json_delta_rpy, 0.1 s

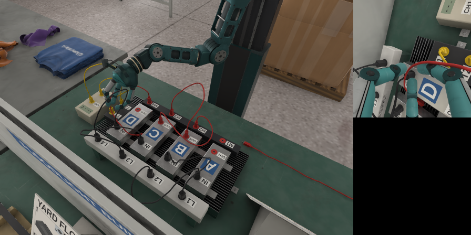R 535 -241 186, 55 -19 -81, -79 21 -58, 22, tips 0 -19 152, 16 9 153, -17 10 153. Base. Camera 902 279 769, -57 -36 -74, -56 83 3

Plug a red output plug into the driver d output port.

{"arm": {"position": {"x": 3.5, "y": -1.6, "z": -4.6}}}
